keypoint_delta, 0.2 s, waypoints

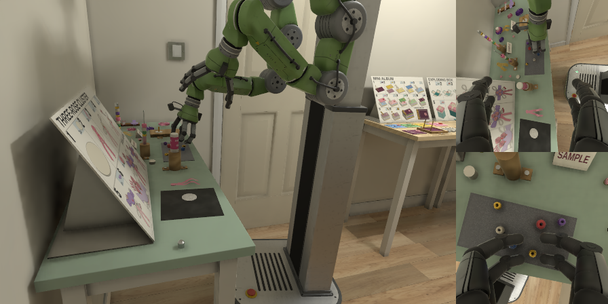R -178 351 1098, -30 94 -17, -49 0 87, 22, tips 18 -19 130, 18 19 131, -18 19 130, -18 -19 130. L -60 125 890, -41 82 41, 91 34 22, 126, tips 18 74 147, 18 -74 147, -18 -74 147, -18 74 147. Base. Camera 378, 1 33 94, 100 -4 0

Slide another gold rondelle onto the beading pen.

R500517501t500500500i500501501m500500500r500501500
